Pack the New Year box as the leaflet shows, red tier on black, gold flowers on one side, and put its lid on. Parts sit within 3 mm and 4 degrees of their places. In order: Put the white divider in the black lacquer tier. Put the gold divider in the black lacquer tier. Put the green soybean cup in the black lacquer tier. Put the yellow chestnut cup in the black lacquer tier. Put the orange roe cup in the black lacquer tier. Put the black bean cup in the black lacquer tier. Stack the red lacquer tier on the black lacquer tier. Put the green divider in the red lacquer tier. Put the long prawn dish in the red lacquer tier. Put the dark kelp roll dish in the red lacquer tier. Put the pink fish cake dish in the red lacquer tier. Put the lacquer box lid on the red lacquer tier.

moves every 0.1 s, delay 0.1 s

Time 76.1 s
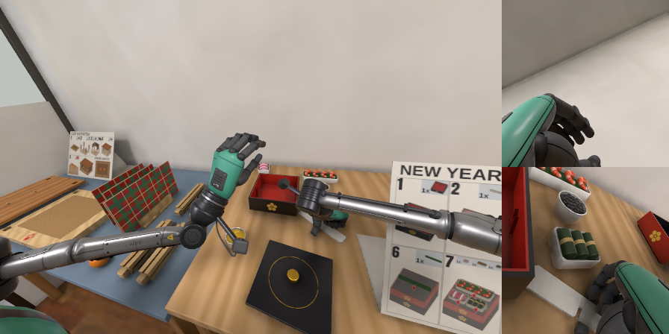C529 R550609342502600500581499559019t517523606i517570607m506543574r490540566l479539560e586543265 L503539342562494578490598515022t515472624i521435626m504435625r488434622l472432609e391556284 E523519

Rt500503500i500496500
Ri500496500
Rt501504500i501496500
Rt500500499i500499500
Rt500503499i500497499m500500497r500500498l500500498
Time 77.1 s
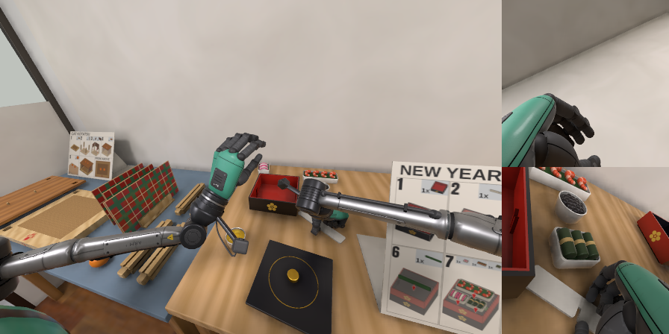C529 R550609342502600500581498559014t517526607i518566608m506543569r490540562l479540556e586543265 L503539342562494578490598515022t515472624i521435626m504435625r488434622l472432609e391556284 E523519

R500500500m500500497r500500497l500500498
R500497500
R500494500m500501498r500501498l500501498
R500491500
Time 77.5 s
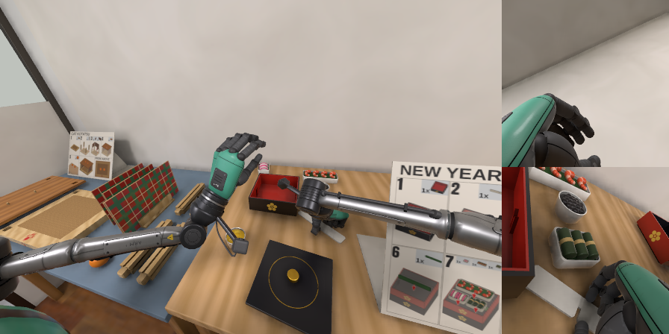C529 R550609341502600500581499559014t517526607i518566608m506544566r490540559l479540553e586543265 L503539342562494578490598515022t515472624i521435626m504435625r488434622l472432609e391556284 E523519

R500489500
R500489500i500495498m500500499r500501499l500501499
R500489500
R500490500
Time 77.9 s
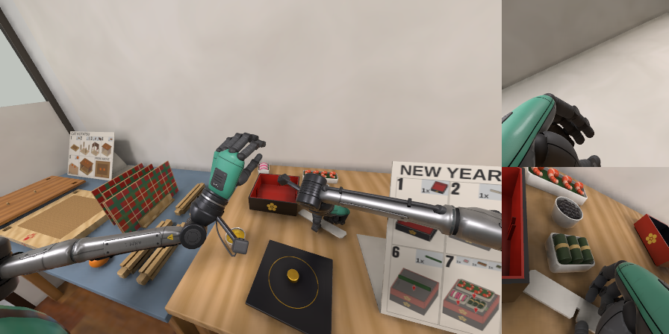C529 R550605341502600500581499559014t517526607i517566608m506544565r490541558l478541552e586541264 L503539342562494578490598515022t515472624i521435626m504435625r488434622l472432609e391556284 E523519

R500489500
R500490500
R500490499
R500493499
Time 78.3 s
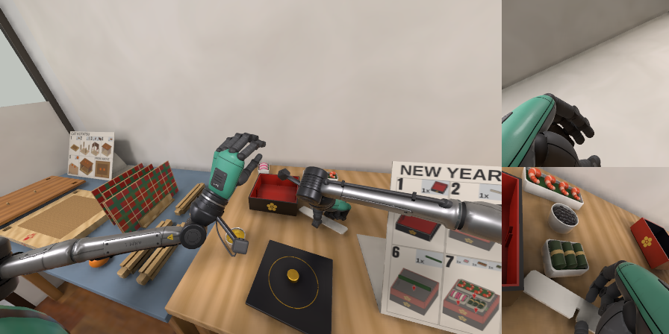C529 R550601341502600500581499559014t517526607i517566608m506544564r490542557l478541552e587540264 L503539342562494578490598515022t515472624i521435626m504435625r488434622l472432609e391556284 E523519

hold
hold
hold
R500493500
R500485500
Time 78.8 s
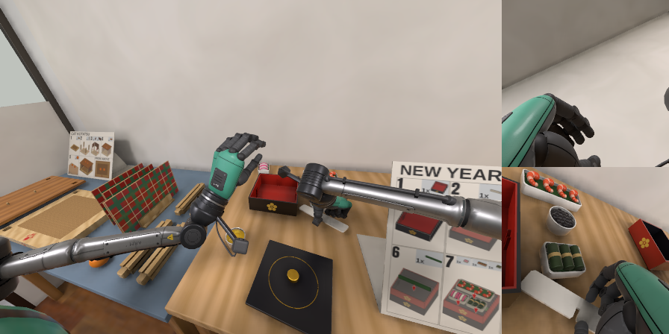C529 R550600341502600500581499559014t517526607i517566608m506544564r490542557l478541552e587539264 L503539342562494578490598515022t515472624i521435626m504435625r488434622l472432609e391556284 E523519

R500475500e500486500
R500470500
R499465500
R498464500
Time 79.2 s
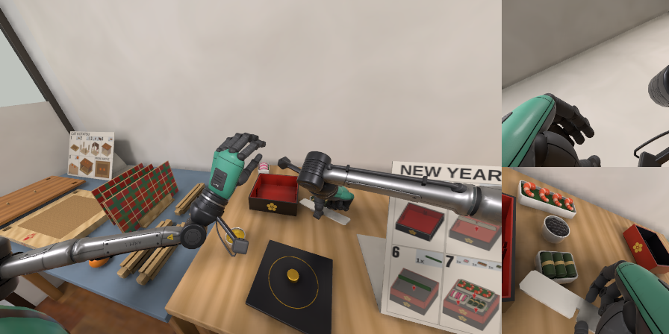C529 R550590341502600500581498559014t517526607i517566608m506544564r490542557l478541552e587533264 L503539342562494578490598515022t515472624i521435626m504435625r488434622l472432609e391556284 E523519

R497462500500497500500
R497461501500494500500e501482497
R496459501499492500500e500478496
R496458502499492500500
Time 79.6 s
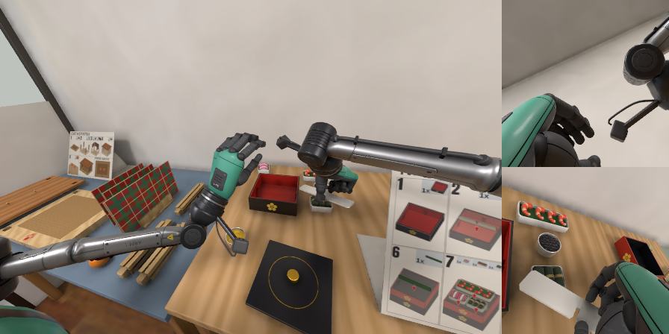C529 R549574342502600500578499563014t517526607i517566608m506544564r490542557l478541552e587526263 L503539342562494578490598515022t515472624i521435626m504435625r488434622l472432609e391556284 E523519

R495458501500492500500
R495459501500492500500 L501500499
R495458502500492500500 L509500497499500499500
R495459502500492500500 L519501494498501497500
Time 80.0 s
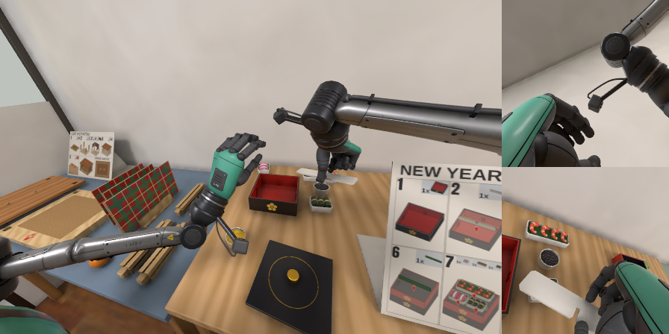C529 R547558342502600499570499571014t517526607i517566608m506544564r490542557l478541552e586520262 L504539342562494579490598515022t515472624i521435626m504435625r488434622l472432609e391558285 E523519

R495463502500493500500 L530502491497501495500
R496468501500494500500e494486499 L538503489496501494500
R497476501500496500500e495487497 L542503488496501494500
R498483500500497500500 L541503488496502494500
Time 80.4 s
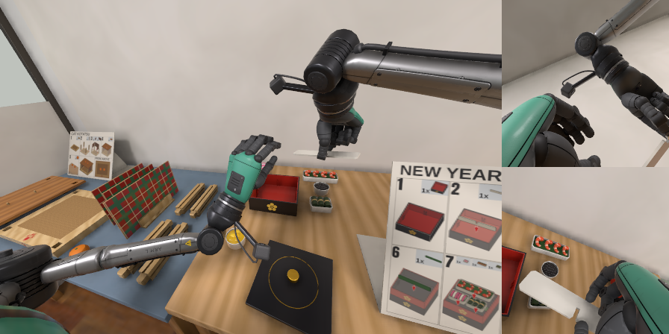C529 R545544343502600499563499577014t517526607i517566608m506544564r490542557l478541552e584514261 L516541339562494578497599510022t515472624i521435626m504435625r488434622l472432609e404573290 E523519

R499492500 L533502489497502495500
L523500492498501496500
L511500495
L504501498
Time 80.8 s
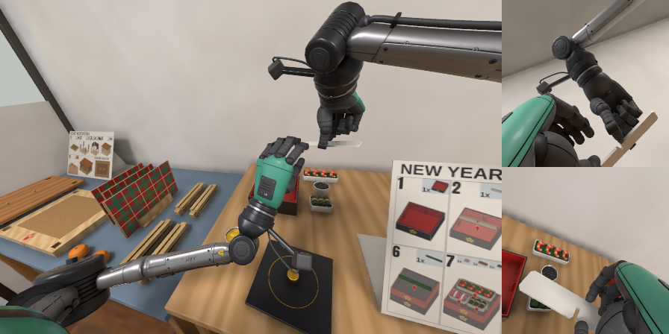C529 R545540343502600499562500578014t517526607i517566608m506544564r490542557l478541552e583513261 L528541335563493577504600507022t515472624i521435626m504435625r488434622l472432609e415582292 E523519

L500500500e499496502
hold
hold
hold
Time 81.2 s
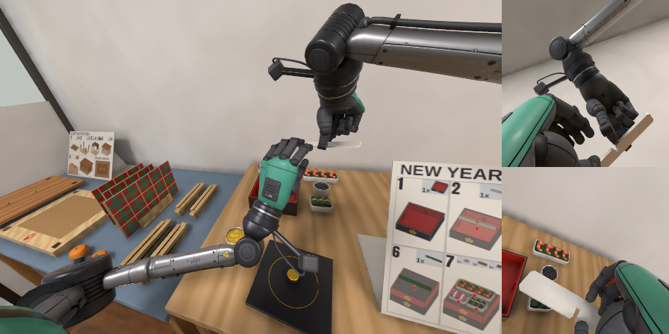C529 R545541343502600499562499578014t517526607i517566608m506544564r490542557l478541552e583513261 L529541335563492577504600507022t515472624i521435626m504435625r488434622l472432609e415581293 E523519

hold
L503499509499501499500
L507498518498501498500
L512498524498501498500
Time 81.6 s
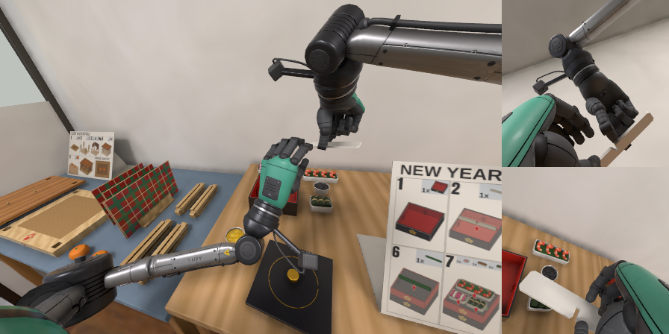C529 R545541343502600499562499578014t517526607i517566608m506544564r490542557l478541552e583513261 L529541337563493577504600506022t515472624i521435626m504435625r488434622l472432609e415581293 E523519

L514498523t500497500i500503500m500503500r500503500l500503500
L513498519t501496499i499503499m500501500
L510498514t501491498i499505499m500502500
L506499507t500499500i500501500
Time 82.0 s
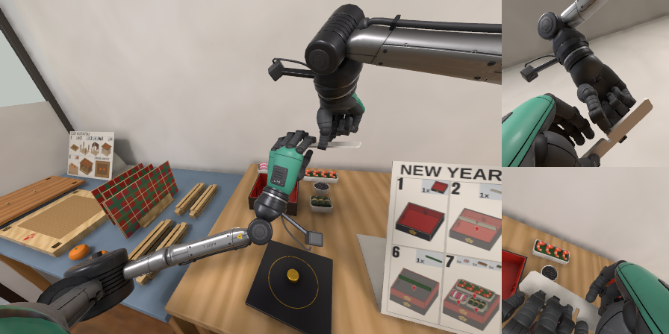C529 R545541343502600499562499578014t517526607i517566608m506544564r490542557l478541552e583513261 L535540346564493577506600504015t515467624i521438625m504436625r488437622l472435609e423582296 E523519

L502499503t500496499i500503499m500502499
Lt499503501i500499500m500501500
Lt500501501i500501500m500502500r500503500l500503500
Lt500499501i500502501m500504501r500505500l500505500
